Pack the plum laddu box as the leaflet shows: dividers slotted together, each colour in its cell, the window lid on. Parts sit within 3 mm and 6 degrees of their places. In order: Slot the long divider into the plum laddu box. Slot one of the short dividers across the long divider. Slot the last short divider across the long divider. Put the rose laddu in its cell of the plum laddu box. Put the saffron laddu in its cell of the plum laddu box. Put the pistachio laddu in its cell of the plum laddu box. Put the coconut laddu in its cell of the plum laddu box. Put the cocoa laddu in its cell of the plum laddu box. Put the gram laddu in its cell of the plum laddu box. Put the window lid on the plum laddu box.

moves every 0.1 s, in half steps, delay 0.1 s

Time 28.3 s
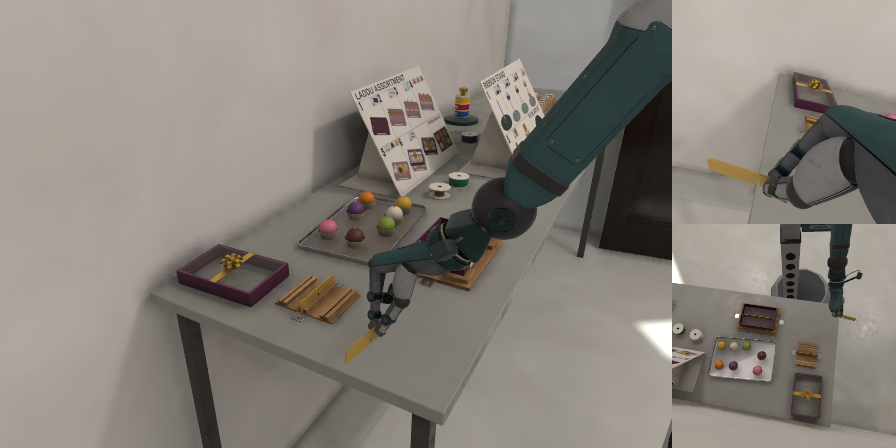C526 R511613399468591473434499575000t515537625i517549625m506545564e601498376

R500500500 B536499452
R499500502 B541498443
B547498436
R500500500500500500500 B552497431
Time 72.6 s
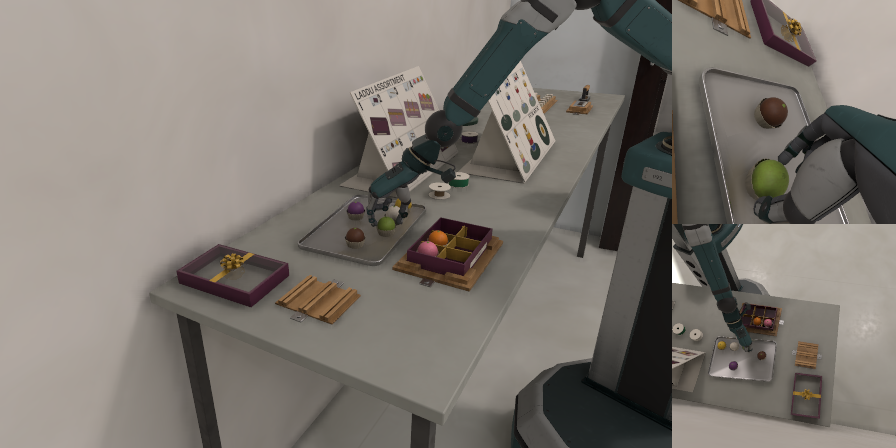C526 R525629513498599516401501487024t515519625i515573626m506543574e611509507

Rt500499500
Rt500503499i500496499
Rt501508498i501492498m500500497
Rt501512498i501490498
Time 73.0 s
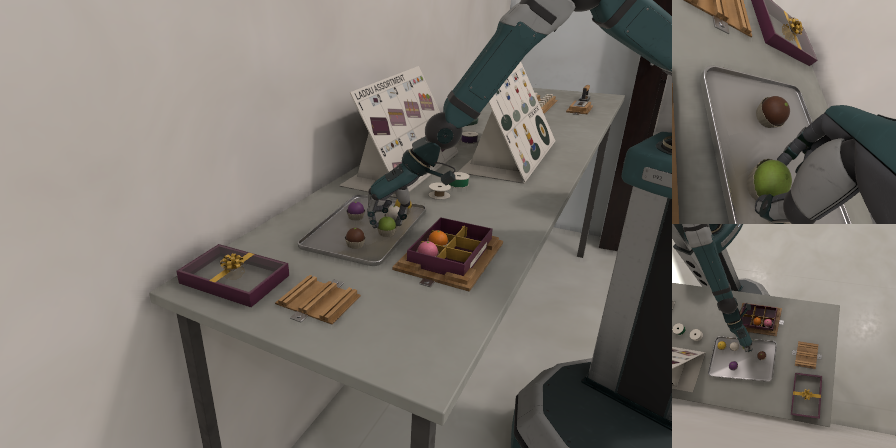C526 R525630513498599516401500487022t515520624i515571625m506543574e611510507

R503498499m500500497
R500484500i501490498m500500497
R500466500m500500497
R504442499m500500497
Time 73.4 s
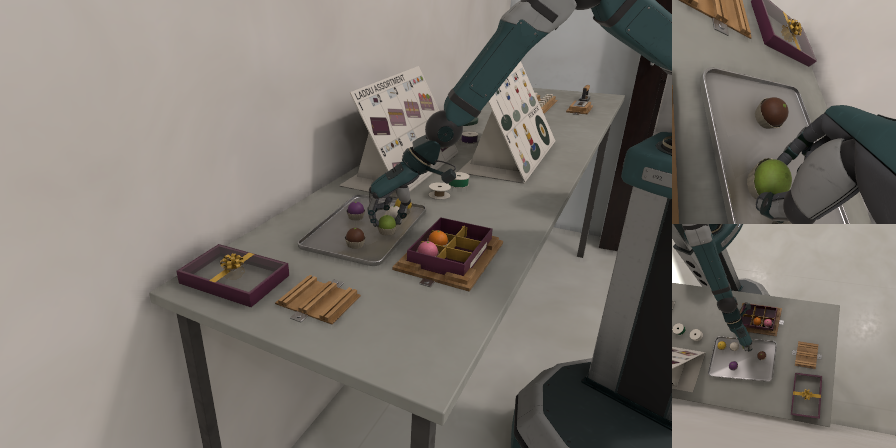C526 R525629513498599516401500487020t515522624i515571625m506544570e611509507

R515428495
R543432485500498500500m500500497
R574448475500496500500
R595470470500494500500
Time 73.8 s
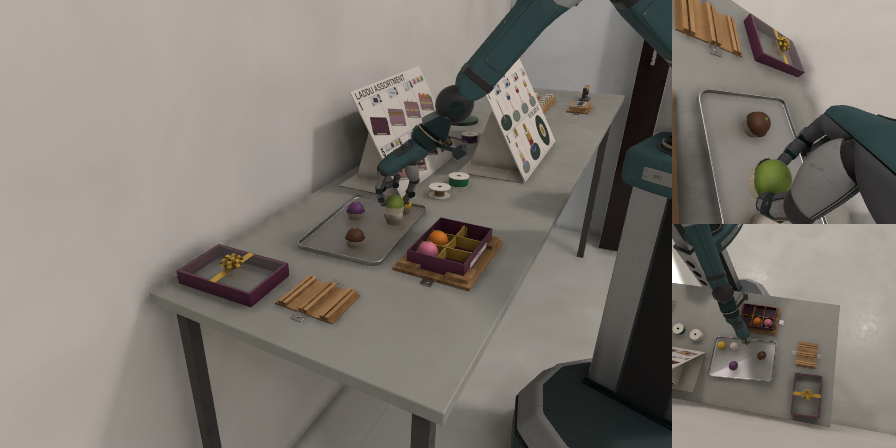C526 R531614511498599516401500486020t515522624i515571625m506544566e620500505

R603492466501494498500m500501498
R599512467501494498500
R587526469501494498500
R559534478
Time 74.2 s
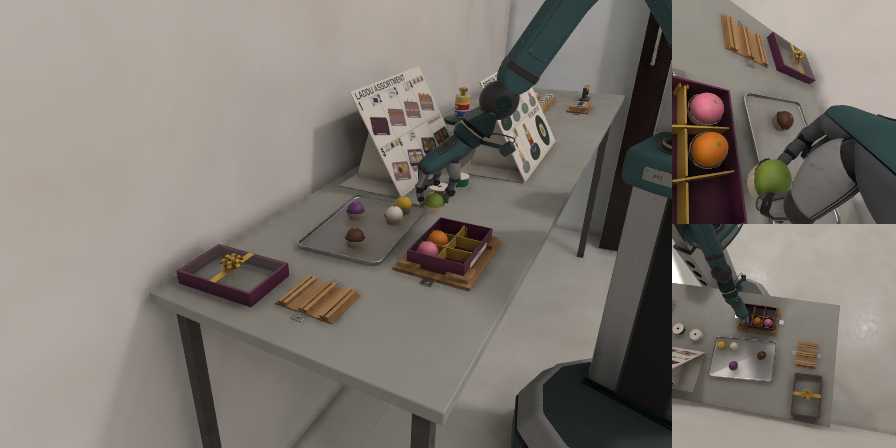C526 R552613504497599517402500482021t515522624i515571625m506544564e632490503

R529536489
R508526496
hold
R500500500500500500500
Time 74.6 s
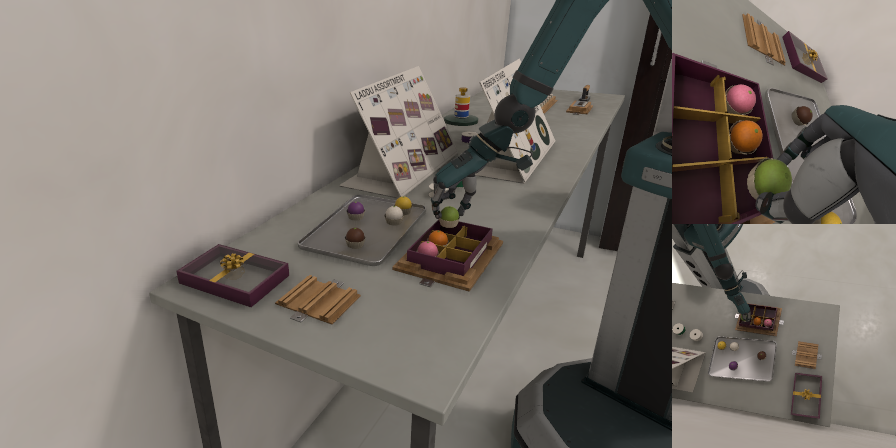C526 R557620502497599516402500481021t515522624i515571625m506545564e631491502

hold
R500500500
R498510499
R498520499
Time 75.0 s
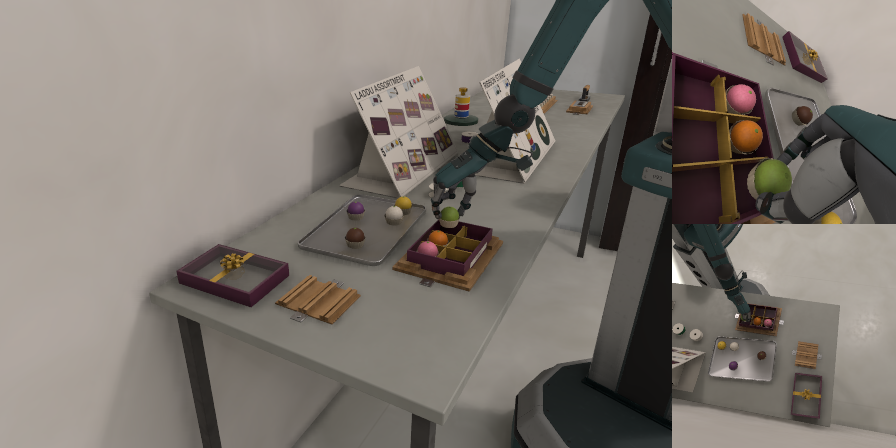C526 R557620502497599516402500481021t515522624i515571625m506545564e631491502

R500524500
R500524500
R502522501
R500520500t500507499i501492499m500500499
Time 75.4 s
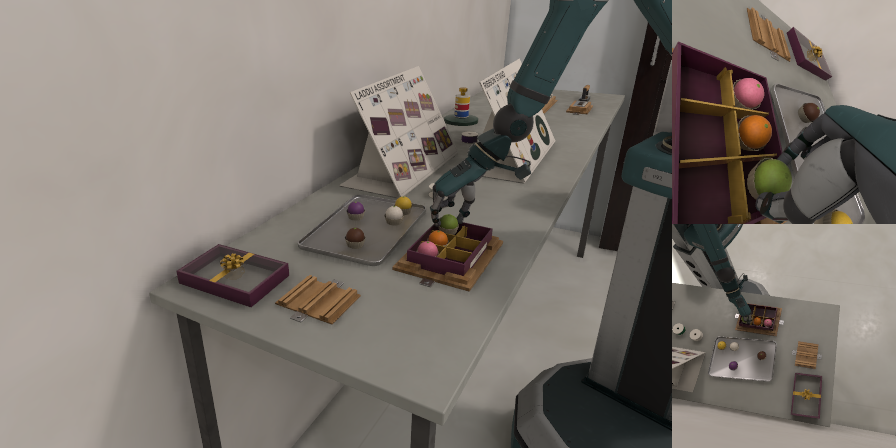C526 R557625502497599516402500481021t515522624i515571625m506545564e627493502

R500514500t500502500i500497500
R500508500t500499500i500501500m500500501
Rt500498500i500503500m500500501
hold
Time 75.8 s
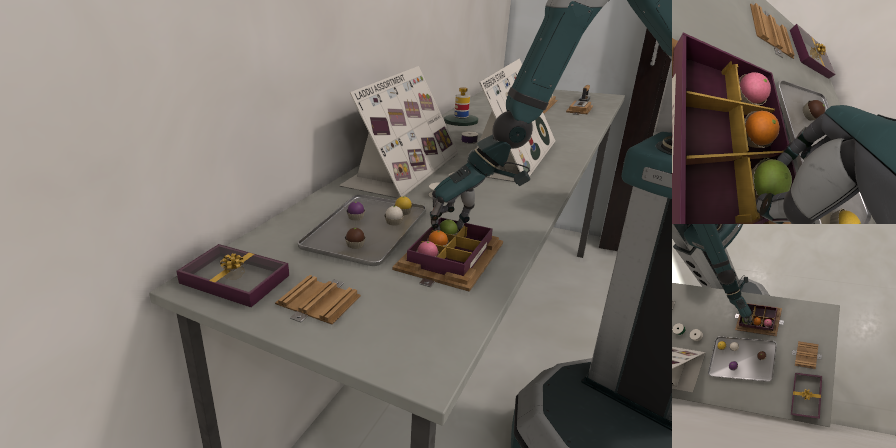C526 R557627502497599516402500481023t515521624i515572626m506545564e625495502

Ri500501500
hold
R500498500t500498500
R500486500
R499470502t500496500i500503500
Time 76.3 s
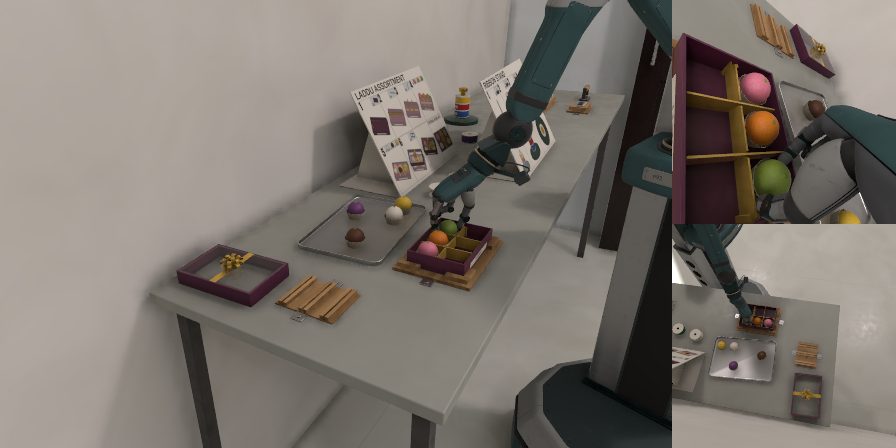C526 R557627502497599516402500481024t515520624i515573625m506545564e625495502

R493454508497504501500i500504500
R483450517496510501500t500498500i500502500m500499504
R459460539492520499500m500500506
R436474560488528498500m500500506
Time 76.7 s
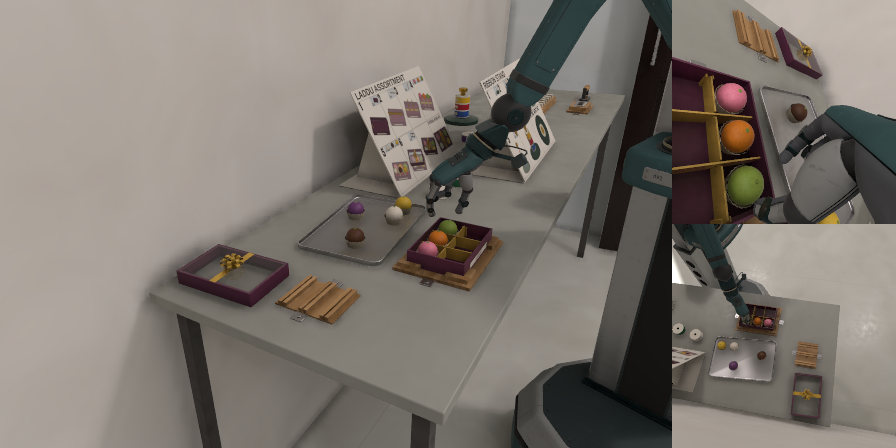C526 R555618505497599514401500486028t515517624i515576626m506544566e630491502

R424488573485532499500m500500506
R422498577487534502500
R425508575487532502500
R431520569487530502500m500500501
